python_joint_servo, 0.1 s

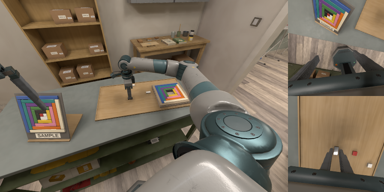R joints 72 50 -73 98 -101 94 -16, 618 -332 897, 0 0 -100, 88 -48 0, 23. L joints 115 33 -86 112 -64 98 -99, 494 124 1183, 0 0 -100, 0 -100 0, 128. Torso joints 710. Base. Head -40 44. Camera 119 -53 1439, 55 -46 -69, -64 -77 0
right.servo_j([1.252, 0.876, -1.278, 1.711, -1.768, 1.644, -0.277])
right.gripper.move(0.023)
left.servo_j([2.006, 0.583, -1.509, 1.961, -1.119, 1.703, -1.721])
left.gripper.move(0.128)
torso.move(0.710)
base.move(0.000, 0.000, 0.000)
head.move(-0.692, 0.765)

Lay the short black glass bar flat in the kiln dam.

right.servo_j([1.235, 0.875, -1.284, 1.706, -1.782, 1.624, -0.280])
